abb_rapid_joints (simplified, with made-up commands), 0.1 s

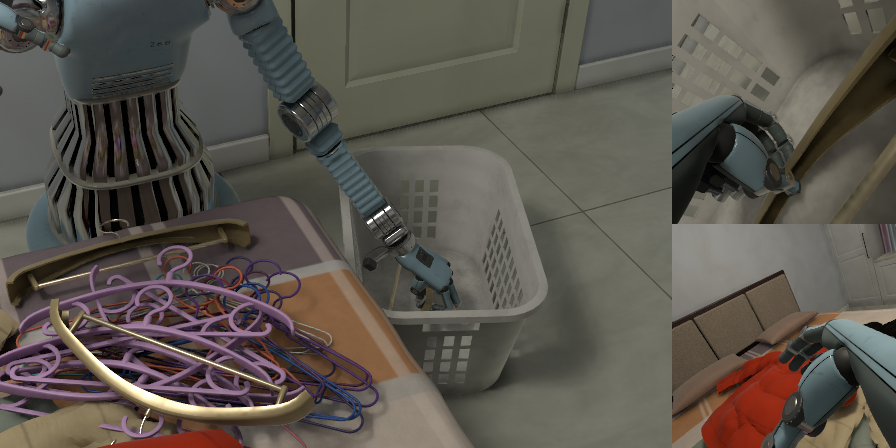R joints 22 113 51 135 -118 81 -35, 622 -229 948, 68 57 -45, 66 -75 3, 108, tips 16 23 126, 25 155 127, 7 155 127, -11 156 122, -28 156 103. L joints 29 25 27 24 -22 -4 52, 364 540 67, -25 -9 -97, -65 -73 23, 14, tips 16 -73 126, 25 -103 127, 7 -104 128, -10 -65 57, -22 -62 51. Torso joints 24. Camera 1842 -343 1606, -72 32 -61, 40 92 1
T_ROB_R: MoveAbsJ [22.2,113.4,51.4,134.9,-118.5,81.3,-35.2], v10, fine, tool0;
T_ROB_R: g_MoveTo 108.0;
T_ROB_R: Set_thumb [16.1,22.8,126.3];
T_ROB_R: Set_index [24.9,155.2,127.3];
T_ROB_R: Set_middle [6.5,155.1,127.3];
T_ROB_R: Set_ring [-11.4,155.8,122.5];
T_ROB_R: Set_little [-28.0,155.9,103.0];
T_ROB_L: MoveAbsJ [29.2,24.8,27.3,23.6,-22.5,-3.6,52.5], v10, fine, tool0;
T_ROB_L: g_MoveTo 13.6;
T_ROB_L: Set_thumb [16.4,-73.2,126.0];
T_ROB_L: Set_index [25.4,-102.7,127.2];
T_ROB_L: Set_middle [6.8,-103.8,127.9];
T_ROB_L: Set_ring [-10.0,-64.6,57.4];
T_ROB_L: Set_little [-21.9,-62.3,50.9];
Set_torso [24.1];

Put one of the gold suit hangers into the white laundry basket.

T_ROB_L: MoveAbsJ [29.2,24.9,27.1,23.6,-22.4,-3.7,52.5], v10, fine, tool0;
T_ROB_L: g_MoveTo 32.0;
T_ROB_L: Set_thumb [16.4,-62.7,126.6];
T_ROB_L: Set_index [25.4,-115.2,127.3];
T_ROB_L: Set_middle [6.9,-116.4,126.9];
T_ROB_L: Set_ring [-9.5,-62.6,60.9];
T_ROB_L: Set_little [-20.9,-60.8,54.4];
